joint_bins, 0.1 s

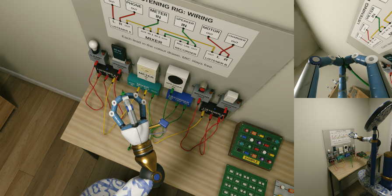R joints 29 -23 3 119 116 74 77, 433 69 624, 67 64 38, 27 26 -93, 6, tips 0 -8 130, 12 5 133, -11 5 133. Torso joints 461. Base. Camera 199 -93 1282, 35 13 -93, 38 -92 1

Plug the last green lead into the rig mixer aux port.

129 126 126 129 127 128 128 0 128 128 128 128 128 128 128 128 128 128 128 128 128
